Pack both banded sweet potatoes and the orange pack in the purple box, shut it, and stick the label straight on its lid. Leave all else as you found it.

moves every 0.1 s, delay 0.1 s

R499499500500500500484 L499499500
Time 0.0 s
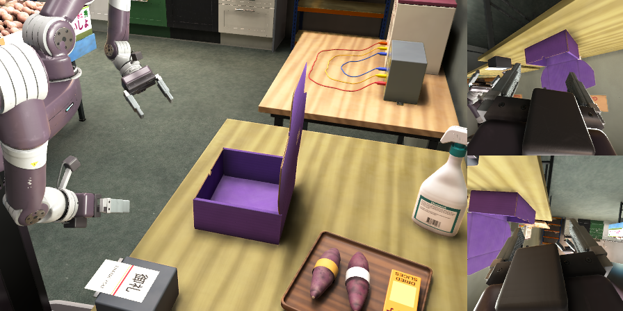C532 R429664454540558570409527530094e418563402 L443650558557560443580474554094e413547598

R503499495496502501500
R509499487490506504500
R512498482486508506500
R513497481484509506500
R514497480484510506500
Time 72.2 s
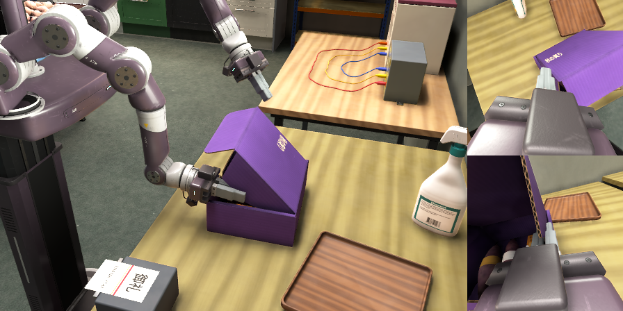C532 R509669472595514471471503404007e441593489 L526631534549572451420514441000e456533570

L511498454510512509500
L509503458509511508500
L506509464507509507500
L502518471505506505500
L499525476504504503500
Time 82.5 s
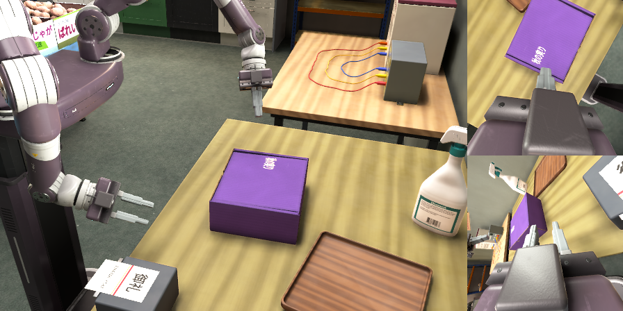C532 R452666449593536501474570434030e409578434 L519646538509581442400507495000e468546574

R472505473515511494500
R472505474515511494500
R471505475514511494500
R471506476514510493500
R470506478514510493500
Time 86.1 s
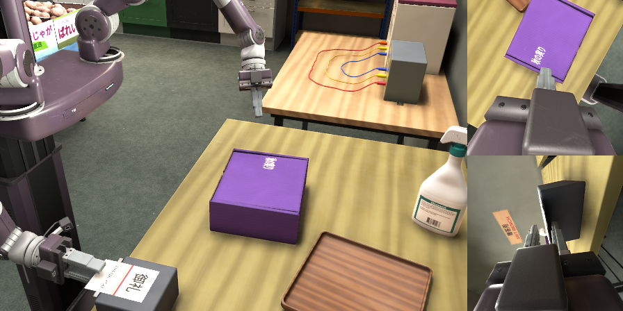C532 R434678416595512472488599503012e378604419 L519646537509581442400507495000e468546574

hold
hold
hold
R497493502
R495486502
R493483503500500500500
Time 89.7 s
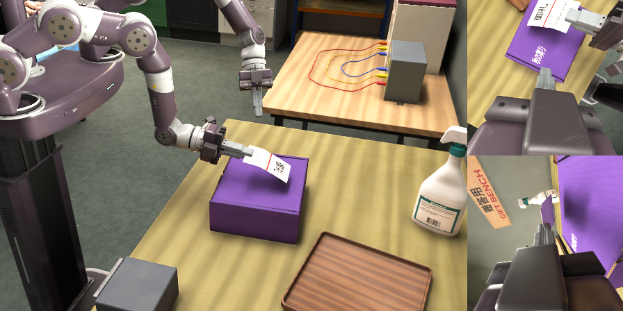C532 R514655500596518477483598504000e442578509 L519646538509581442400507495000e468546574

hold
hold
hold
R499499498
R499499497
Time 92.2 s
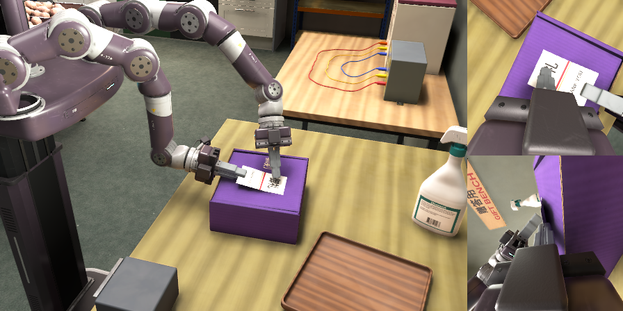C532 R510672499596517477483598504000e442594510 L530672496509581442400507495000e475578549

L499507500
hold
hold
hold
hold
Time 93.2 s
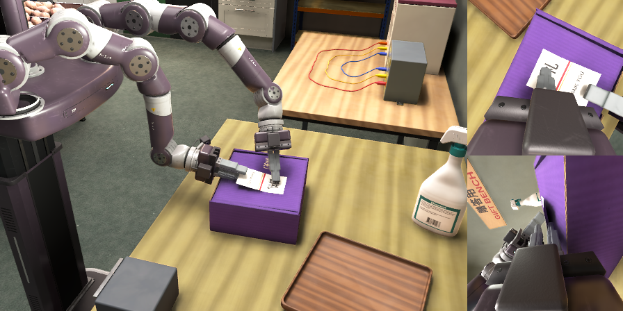C532 R510671500596517478483598504013e443593509 L530673496509581441400507495000e476581549

R485498502
R483497501
R484494497 L498502500
R488488485 L496496501
R493482473 L492489501
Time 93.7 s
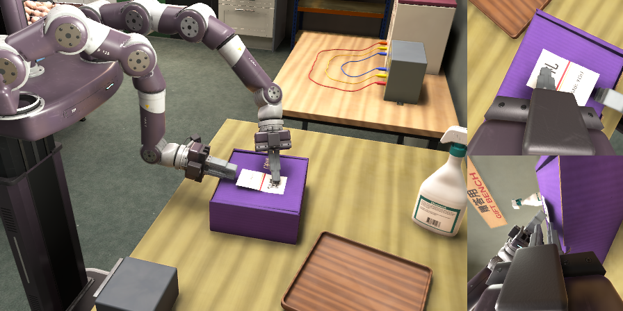C532 R502669499596518478483598503013e441591511 L530673496509581441400508495000e476581549

R494478467 L480487503
R493477466500501500540 L469491506
R494477466500501500540e507480469 L476500506e495485500
R495478465500500499540 L489507503
R496481465500500499540 L498512501
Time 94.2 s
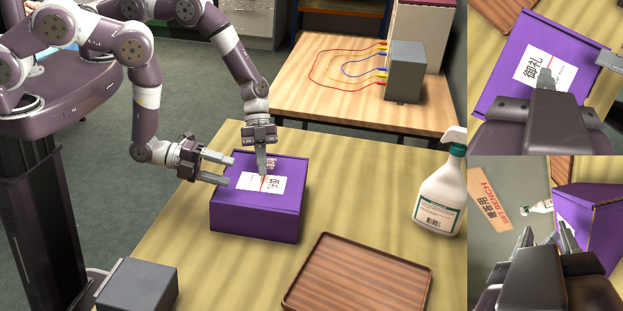C532 R499658482596518478482598504064e443580497 L520670498510581442400508494000e473570549

R496481464500500500529 L500513500
R494480464 L499507500
R494480464
R495480465
R496481467 L498503500
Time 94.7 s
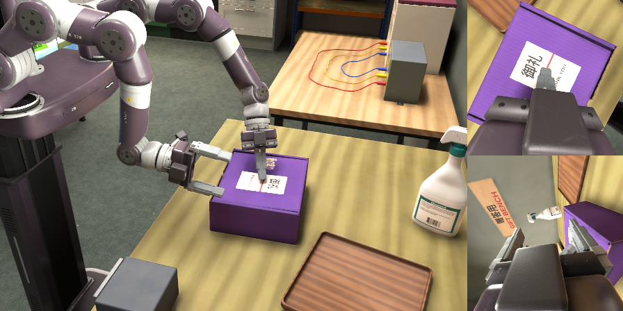C532 R497648463596518478482598504094e441570478 L521673498510580441400508495000e474573548

R497488479 L496496501
L492489502
L479486505
L466491508
L472500507
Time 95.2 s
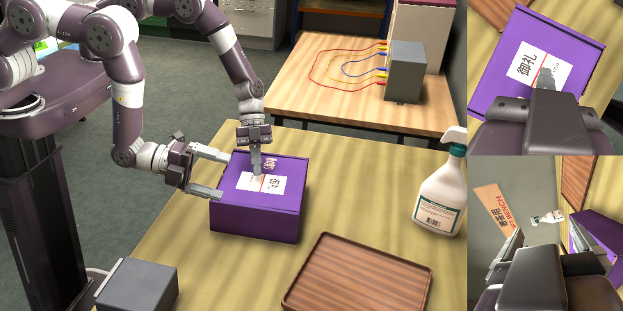C532 R497644456596518478482598504094e438565469 L515670499509581442400508495000e472568549

L488507503
L498512500
L500512500
L499507500
hold
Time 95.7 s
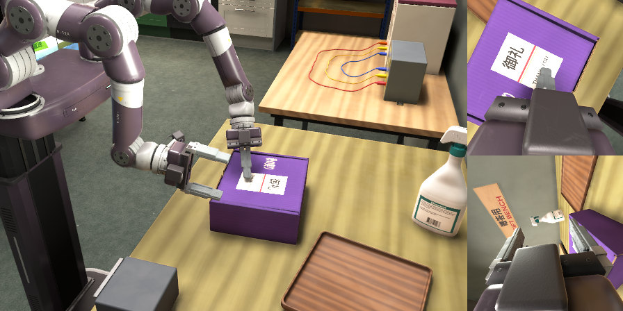C532 R496644456596518478482598504094e438565469 L511674500509581441400508495000e471568548

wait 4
R500499501
hold
R500499501
hold
hold
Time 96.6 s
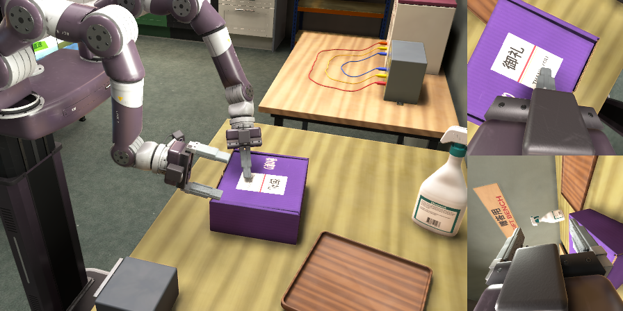C532 R496644456596518478482598504094e438565470 L510674500509581441400508495000e471568548

L498493501
L498482502
R499499501 L499472505
L497471512
L496472525
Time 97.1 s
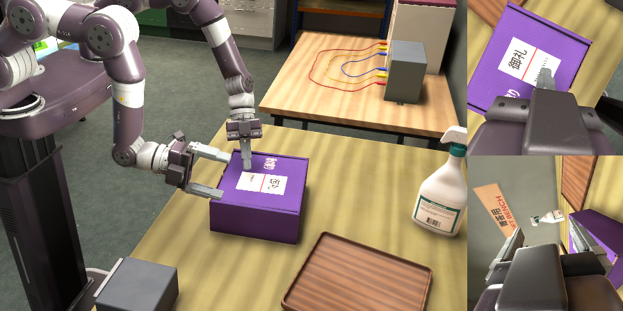C532 R497644456596518478482598504094e438565470 L510666501509581442400508495000e470562549

L495472538500500501540
L494472544500500501540
L494471545500500500540
L494470545500500500540
L494469545501501500540
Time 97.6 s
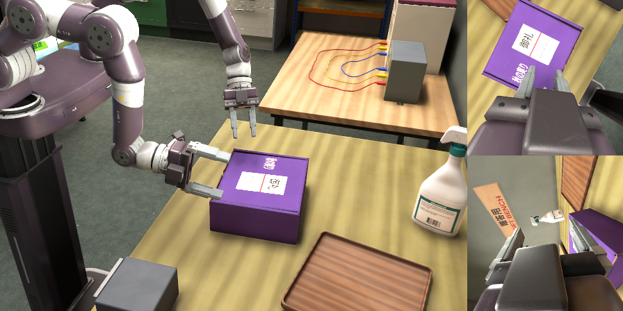C532 R497644456596518478482598504094e439565470 L508651521510580441400508494055e466547562

L494469544501501501525
L494471541
L495483526
L498493510
L500499501500500500500
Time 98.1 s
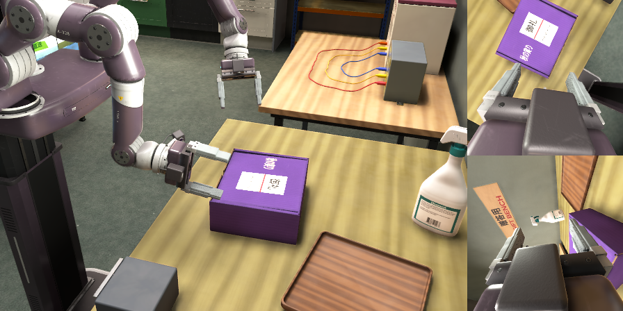C532 R497644457596518478483598504094e439565470 L506639540509581442400507494094e460536575

hold
L498499500
hold
hold
hold
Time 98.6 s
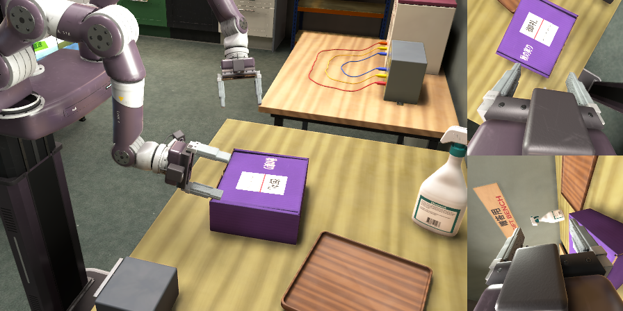C532 R497644456596518478482598504094e439565470 L506639540509581442400507494094e460535575

hold
hold
hold
hold
hold
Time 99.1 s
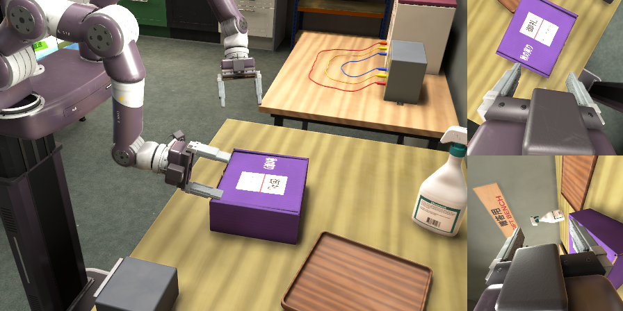C532 R497644456596518478482598504094e439565470 L506639540509581442400507494094e460536575

hold
hold
hold
hold
hold
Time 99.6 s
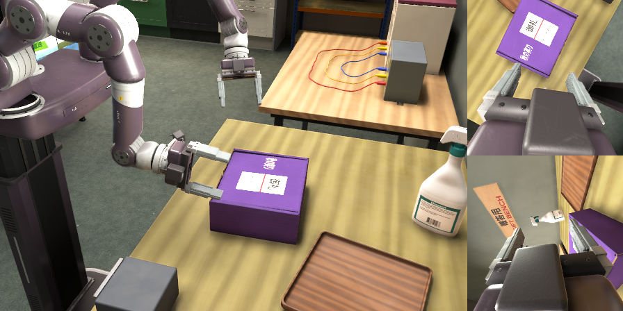C532 R497644456596518478482598504094e439565470 L506639540509581442400507494094e460536575

done
